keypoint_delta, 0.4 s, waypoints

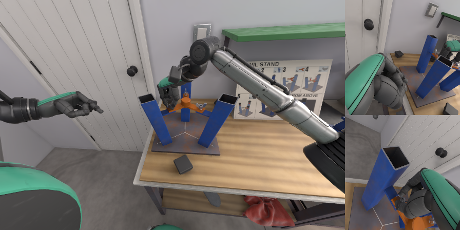R -27 253 354, -3 100 4, -82 -4 57, 1, tips 16 34 124, 16 55 125, 7 45 65, -10 42 58, -22 41 53. L -264 228 299, 82 58 -3, -11 11 -99, 0, tips 23 -46 82, 17 -52 126, 6 -43 78, -10 -40 67, -23 -38 63. Base. Head 21 32. Camera 474, -4 65 76, 100 6 0

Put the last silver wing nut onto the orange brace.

R500501501504501498496500503t500499500i500501500m500500500r500501499l500500500 L500500500t498502498i500506498m500500497r500500500l501499497 B500500500
